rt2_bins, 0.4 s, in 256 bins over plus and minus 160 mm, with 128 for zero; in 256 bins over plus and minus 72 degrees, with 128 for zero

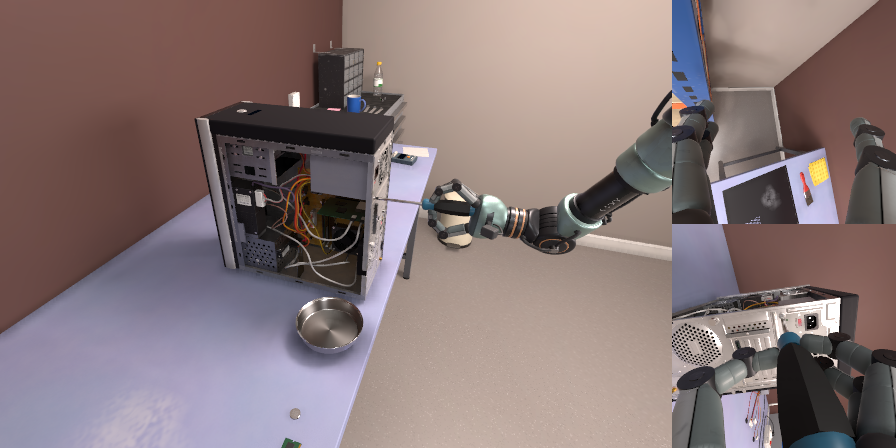R 286 -681 286, 100 1 4, -4 -8 100, 10, tips 0 -11 128, 12 21 130, -12 11 127. L 459 638 678, 48 49 -73, 88 -20 43, 126, tips 0 75 145, 12 -74 147, -12 -74 147. Camera 250 -22 631, 29 -80 -52, -94 -34 1

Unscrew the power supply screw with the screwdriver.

0 128 129 129 110 128 128 255 128 128 128 128 128 128 128 128 128 128 128 128 128 128 128 0 128 128 128 128 128 128 128 128 128
